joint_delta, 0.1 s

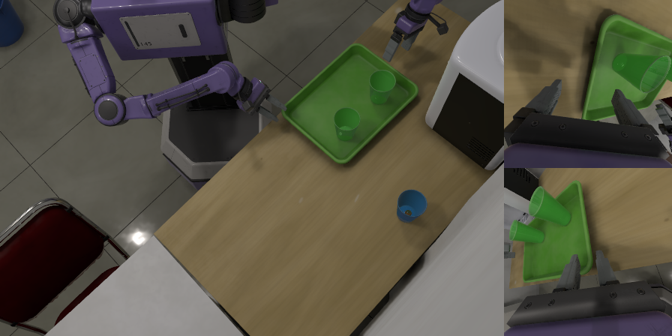R joints 60 -11 88 97 14 69 61, 285 312 66, 21 70 -68, 61 -64 -47, 31. L joints 105 140 83 85 63 118 -50, 100 684 79, 29 -30 -91, 63 -66 41, 94. Torso joints 655. Camera 1024 389 1432, -38 -11 -92, 0 99 -11

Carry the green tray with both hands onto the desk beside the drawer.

L506502494502498494504500
